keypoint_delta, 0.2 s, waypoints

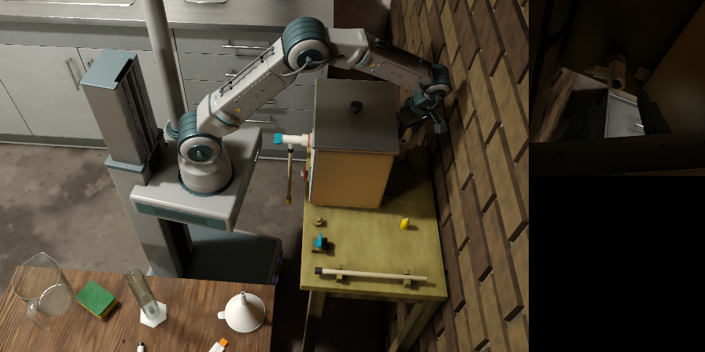R 392 1040 948, -6 98 18, -90 2 -43, 46. Base. Camera 2021, -1 80 61, 100 2 0

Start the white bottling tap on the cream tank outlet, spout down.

R500504500498501499497499501 B500500500
